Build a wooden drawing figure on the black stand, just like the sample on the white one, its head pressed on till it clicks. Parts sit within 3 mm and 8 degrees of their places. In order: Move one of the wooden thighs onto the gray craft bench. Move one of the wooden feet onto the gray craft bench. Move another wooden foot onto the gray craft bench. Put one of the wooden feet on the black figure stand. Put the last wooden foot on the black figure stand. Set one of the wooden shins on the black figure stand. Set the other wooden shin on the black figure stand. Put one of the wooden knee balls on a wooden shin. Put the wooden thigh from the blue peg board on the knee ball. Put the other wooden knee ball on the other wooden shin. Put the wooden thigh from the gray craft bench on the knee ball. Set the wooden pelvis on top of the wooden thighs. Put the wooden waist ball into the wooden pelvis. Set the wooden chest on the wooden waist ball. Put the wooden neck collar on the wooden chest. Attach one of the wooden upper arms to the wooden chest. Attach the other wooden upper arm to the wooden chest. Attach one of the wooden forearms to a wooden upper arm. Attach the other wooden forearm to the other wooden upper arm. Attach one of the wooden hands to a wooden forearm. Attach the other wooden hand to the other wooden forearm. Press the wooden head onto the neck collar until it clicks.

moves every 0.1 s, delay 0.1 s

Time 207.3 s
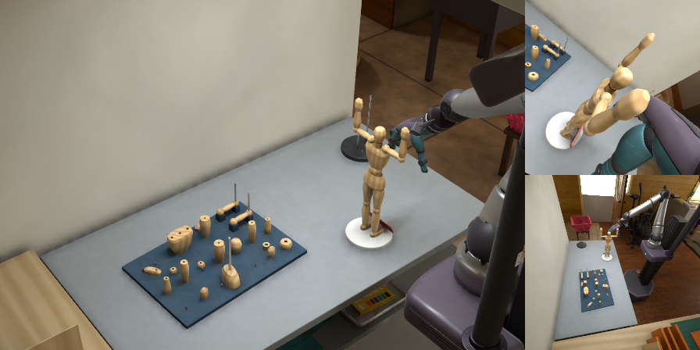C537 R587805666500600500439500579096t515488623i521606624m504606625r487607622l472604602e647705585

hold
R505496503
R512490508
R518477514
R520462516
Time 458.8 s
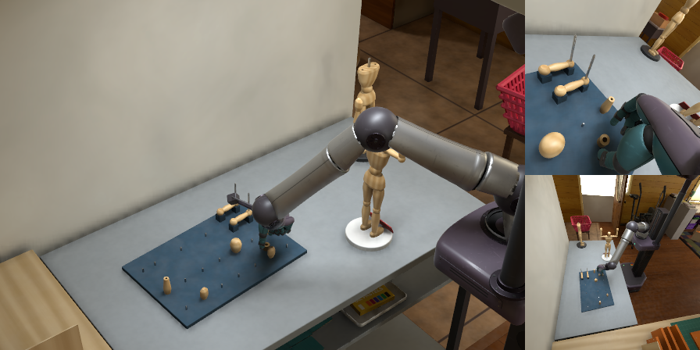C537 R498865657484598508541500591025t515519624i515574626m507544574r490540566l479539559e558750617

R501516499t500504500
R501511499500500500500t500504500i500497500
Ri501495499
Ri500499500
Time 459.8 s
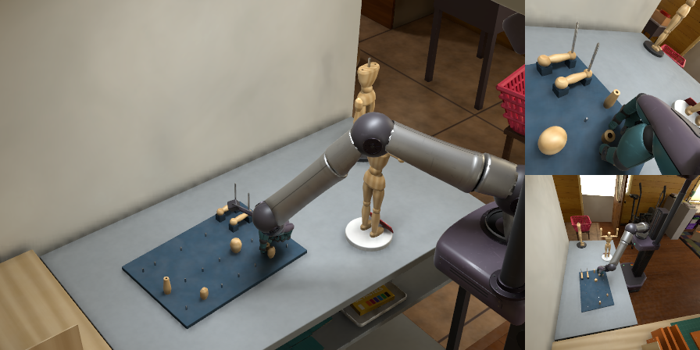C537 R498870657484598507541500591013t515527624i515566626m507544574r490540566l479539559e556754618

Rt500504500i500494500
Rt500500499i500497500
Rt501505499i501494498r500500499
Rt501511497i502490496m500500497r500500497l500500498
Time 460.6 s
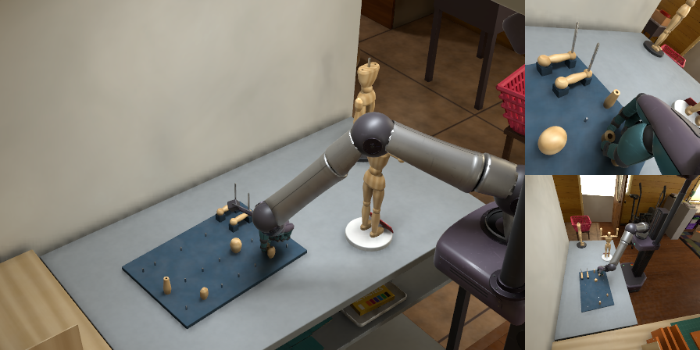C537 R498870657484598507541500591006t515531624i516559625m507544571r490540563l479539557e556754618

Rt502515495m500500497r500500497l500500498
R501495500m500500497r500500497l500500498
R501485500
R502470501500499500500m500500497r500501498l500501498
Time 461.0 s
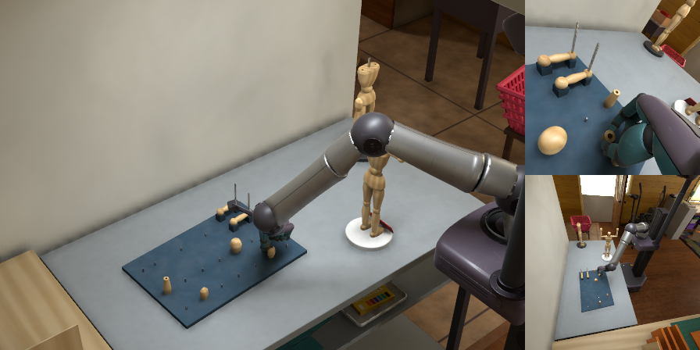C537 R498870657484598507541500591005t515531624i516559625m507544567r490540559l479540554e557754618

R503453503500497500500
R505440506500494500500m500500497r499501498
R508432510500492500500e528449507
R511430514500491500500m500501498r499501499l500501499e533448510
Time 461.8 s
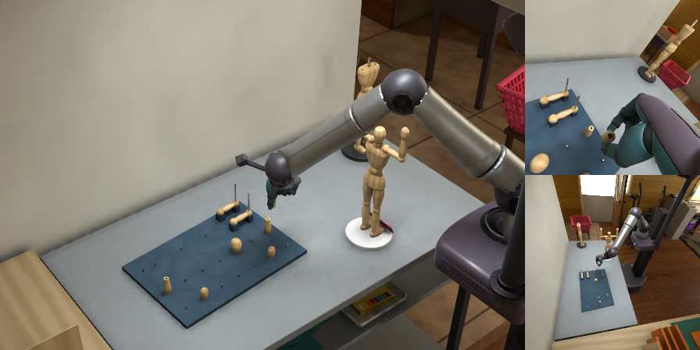C537 R503835663483598505529500596006t515531624i516559625m507545562r490542556l478541551e572726621

R526443538500490500500
R528446542500490500500
R530450545500491500500
R532453548500491500500
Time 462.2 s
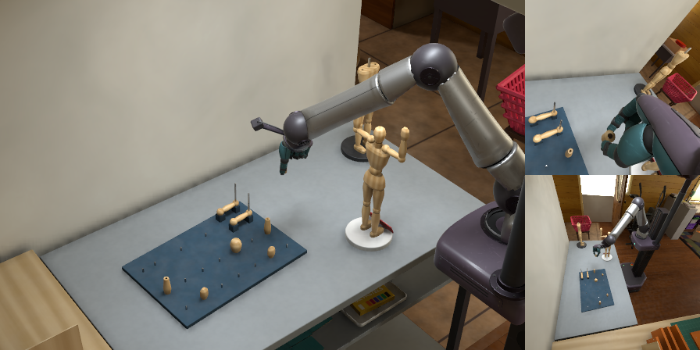C537 R511815675483598502518501598006t515531624i516559625m507545562r490542556l478542551e587714624

R534457550500491500500
R535459551500490500500e540485515
R536462553501490500500e538488516
R536465554501490500500
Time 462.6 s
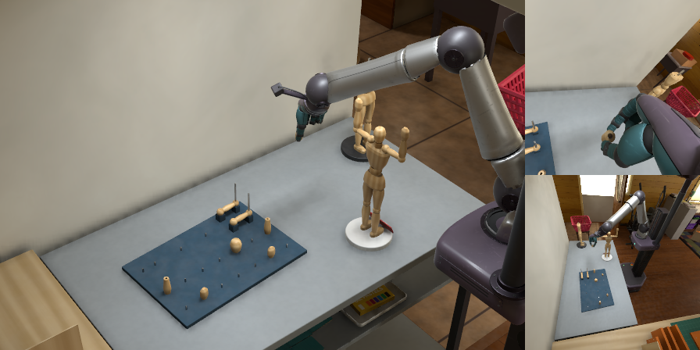C537 R521801691483598500507501600006t515531624i516559625m507545562r490542556l478542551e600707628

R537468556501490500500
R537472557500490500500
R539474558500490501500
R539477559500490501500
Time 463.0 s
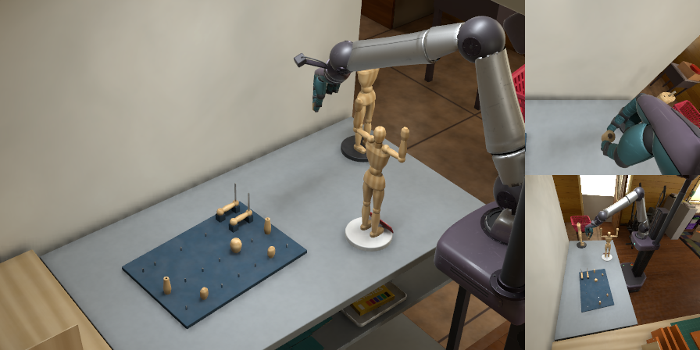C537 R533790709483599499495500600006t515531624i516559625m507545562r490542556l478542551e612704634

R540479559500490501500
R540482560500490500500
R540484560500490500500
R540488560501490500500e527519539
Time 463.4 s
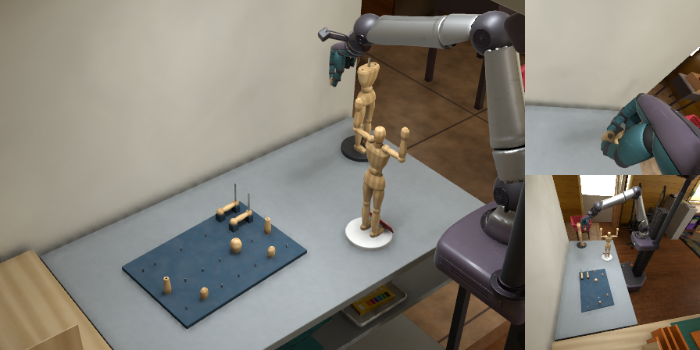C537 R546783729483598496484501599006t515531624i516559625m507545562r490542556l478542551e620706642

R540490561501490500500
R541494561501491500500
R541497561500491501500
R540503560500491501500
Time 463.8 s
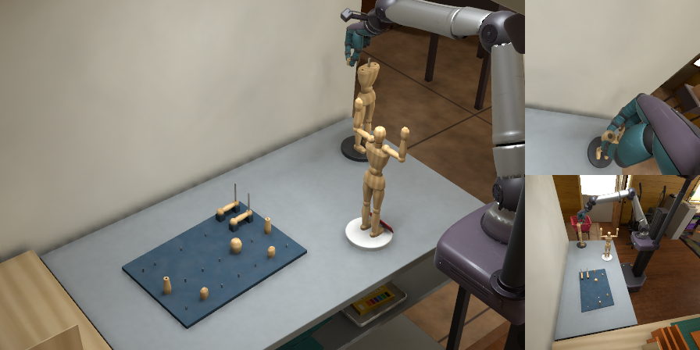C537 R559780749484599495473501596006t515531624i516559625m507545562r490542556l478542551e629713655

R539511558500491501500
R534518550501493500500
R524524535
R513523519501498500500
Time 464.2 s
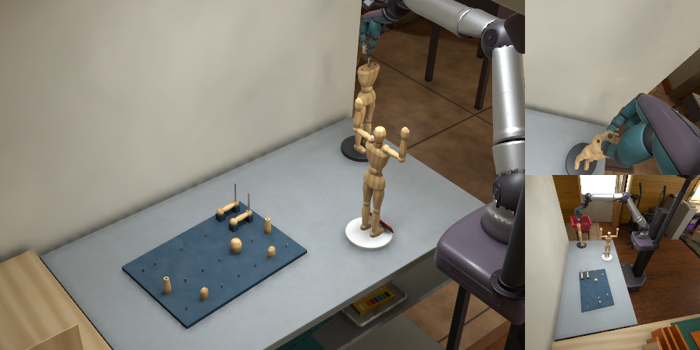C537 R572782769484598493463501593006t515532624i516559625m507545562r490542556l478542551e635726669

R506515507
hold
R501501499
hold
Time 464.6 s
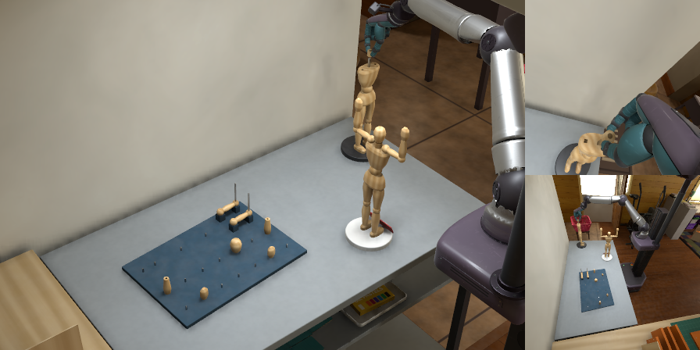C537 R575788774484598493462500592006t515532624i516559625m507545562r490542556l478542551e636731673

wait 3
R500499498
R499499498
hold
hold
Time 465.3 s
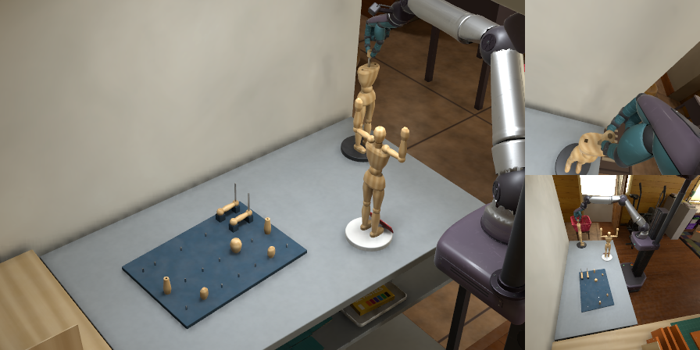C537 R575789774484598493462500592006t515532624i516559625m507545562r490542556l478542551e636731673

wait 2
R501500499
R500501499500500499500
R500502499
R500504499
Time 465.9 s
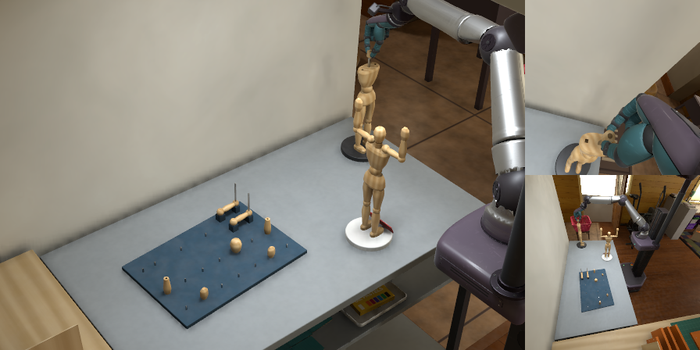C537 R575789774484599493462500592006t515532624i516559625m507545562r490542556l478542551e636731673

R501505499
R501506498
R501505499
R500505499
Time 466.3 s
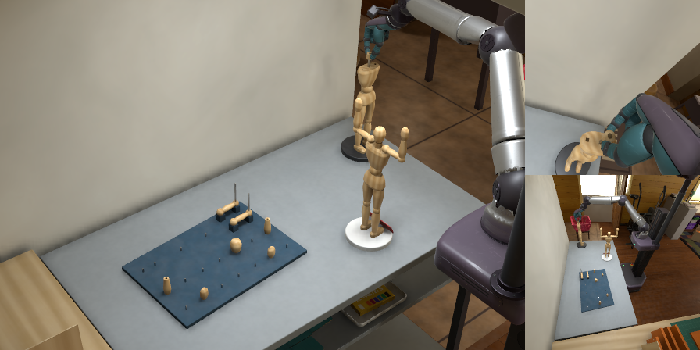C537 R575791774485599493462501592006t515532624i516559625m507545562r490542556l478542551e635731674

R500504499
hold
hold
hold
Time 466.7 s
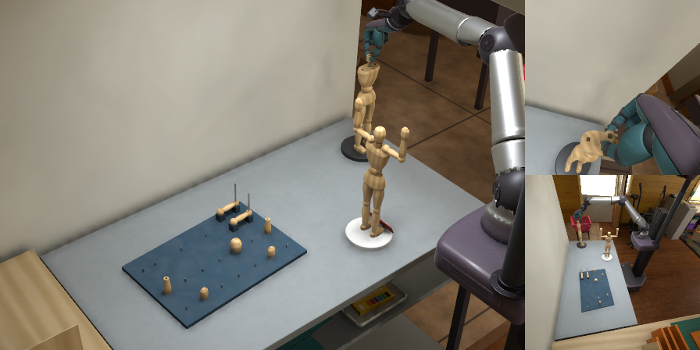C537 R575792774485599493462501592006t515532624i516559625m507545562r490542556l478542551e635732674

R500505498
R500510498
R501515498
R501514499
R501510499
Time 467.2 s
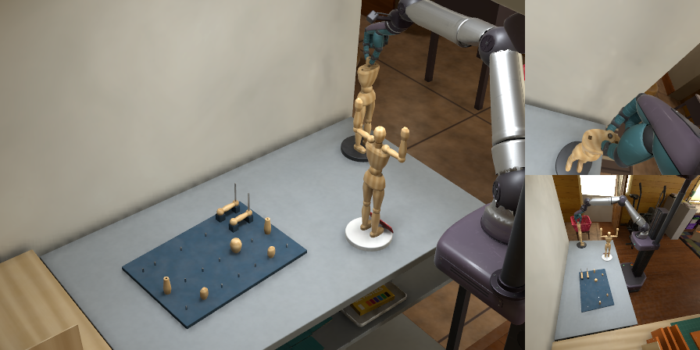C537 R575795774485599493462501592006t515532624i516559625m507545562r490542556l478542551e636732674

hold
hold
hold
Rt501511497i502490497
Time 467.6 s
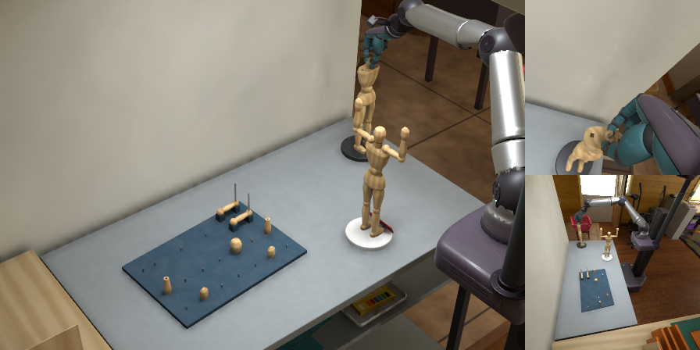C537 R575798774485599493462500592006t515532624i516559625m507545562r490542556l478542551e636733675

R500498499t500504499i500497499
Rt500499500i500501500
R500496499t500497500i499503500
R499489498t500495500i500504500
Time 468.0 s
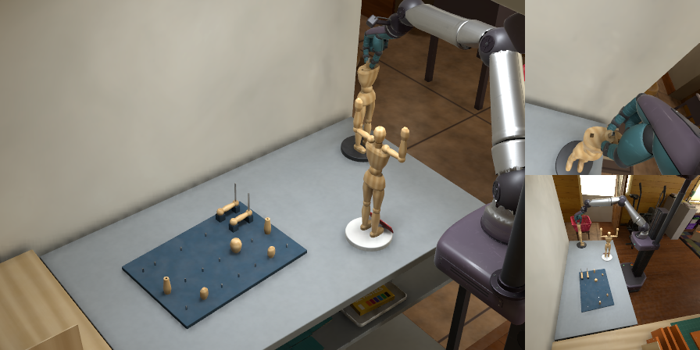C537 R575798774485599493462501592008t515530624i515561626m507545562r490542556l478542551e636733675

R496482495t500493500i499508500m500499505r500500503l500500503
R485480486501498499500t500496500i500506500m500499504r500499504l500499503
R471484475501497497500t500499500i500503500m499499507r500498507l501498506e489486489
R457494464502495496500m499500503r500499504l500499504
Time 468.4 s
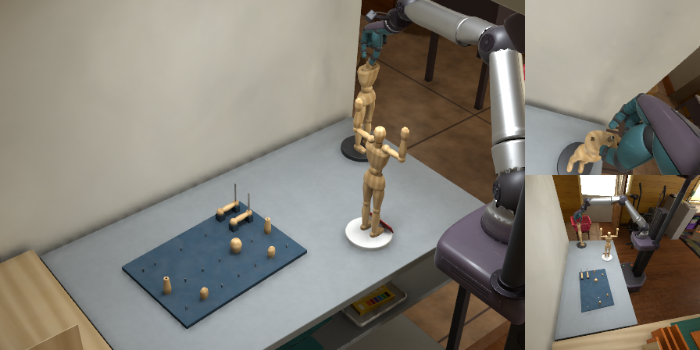C537 R572793772485599493461500592017t515524624i515569626m507544566r490542559l478541554e635731673

R449503458503494495500m500498505r500500504
R446512455503493494500m500499504r500500502l500500502
R445517454503493494500r500500502
R446520454503493494500r500500502
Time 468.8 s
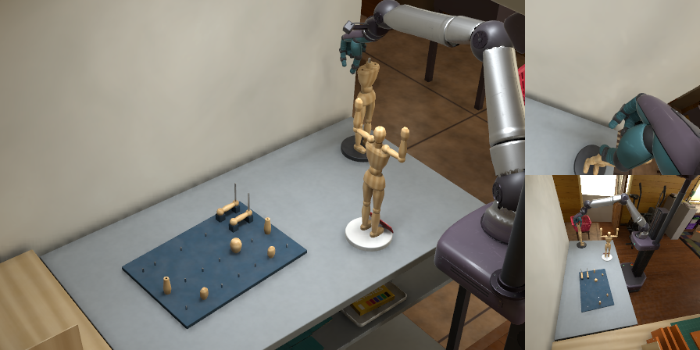C537 R556794759492600495455500589016t515525624i515569626m506543572r490541564l478540558e628725668

R446522454503493494500m500501502l501500501
R447523455504493494500r500499501
R447525455504493494500l501499501
R448526456504493495500
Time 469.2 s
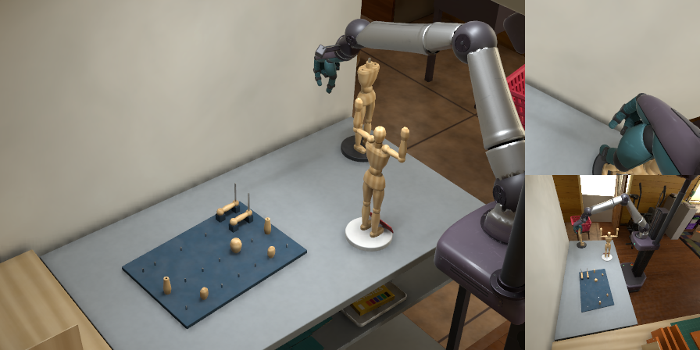C537 R538802744499600499448501585016t515525624i515569626m506543574r490540566l479540559e616723663

R448527456504494495500e460508487
R448528456504494495500
R448529456504493495500
R449530457504493495500
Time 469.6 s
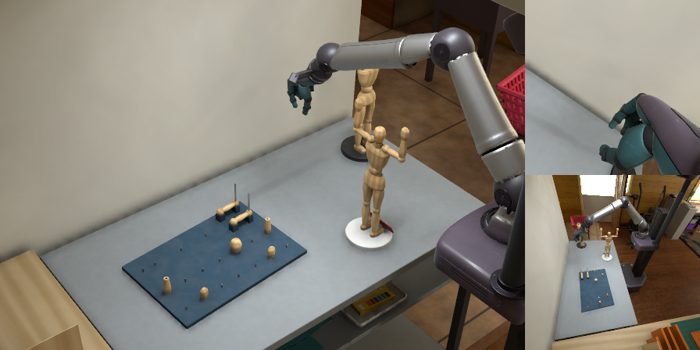C537 R520811730505600503442500581016t515525624i515569626m506544574r490540566l479539560e603724658

R450531457504493495500
R450532457505493495500
R450532458505493495500
R451533458505493495500
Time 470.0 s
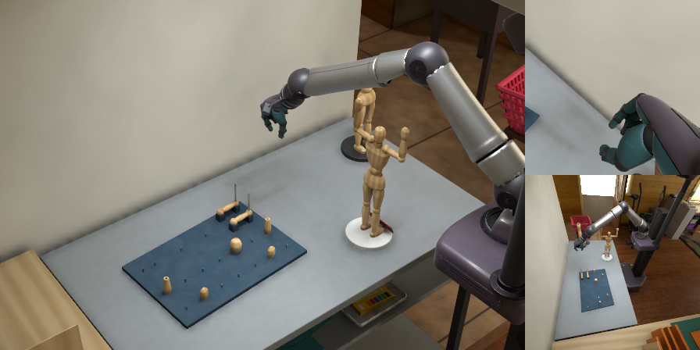C537 R503822716511599509435500576016t515525624i515569626m506544574r490540566l479539560e589730653

R452534459505493496500
R452536459505494496500
R453537459505494496500
R454539459505494496500e463549480
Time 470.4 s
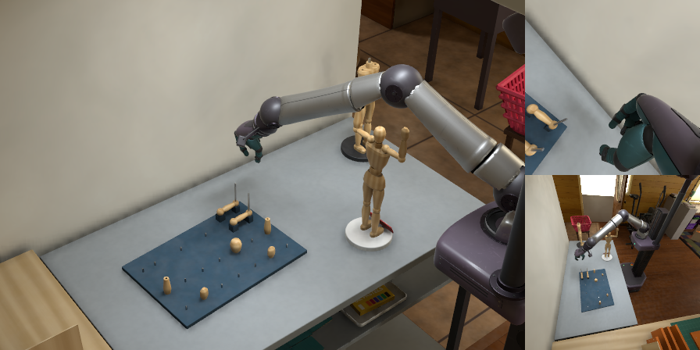C537 R486833703515598515430500571016t515525624i515569626m506544574r490540566l479539560e574740646

R455541461505493496500
R459544464505493497500
R464546469504494497500
R475543477
